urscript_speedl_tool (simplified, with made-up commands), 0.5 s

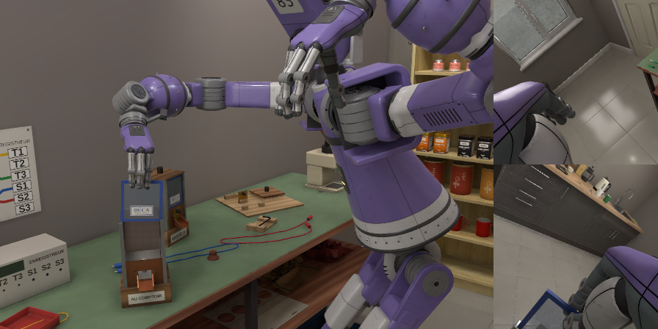R -242 305 1107, -2 99 -13, 34 -12 -93, 0, tips 15 39 124, 21 52 126, 4 51 124, -12 50 121. L 93 82 707, 0 100 0, 77 0 64, 96, tips 15 12 123, 21 -106 124, 4 -106 125, -13 -107 122. Base. Camera 611, 0 23 97, 100 2 0

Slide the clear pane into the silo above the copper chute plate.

right: speedl(in_tool([-0.003, -0.003, 0.014, -0.01, 0.03, 0.01]), a=5)
right: rq_move(255)
right: set_thumb([-0.001, -0.002, 0.002])
right: set_index([0.000, 0.000, 0.000])
right: set_middle([0.000, 0.000, 0.000])
right: set_ring([0.000, 0.000, 0.000])
left: speedl(in_tool([0.000, 0.000, 0.000, 0.00, 0.00, 0.00]), a=5)
left: rq_move(0)
left: set_thumb([0.000, 0.000, 0.000])
left: set_index([0.000, 0.000, 0.000])
left: set_middle([0.000, 0.000, 0.000])
left: set_ring([0.000, 0.000, 0.000])
set_base([0.000, 0.000, 0.000])
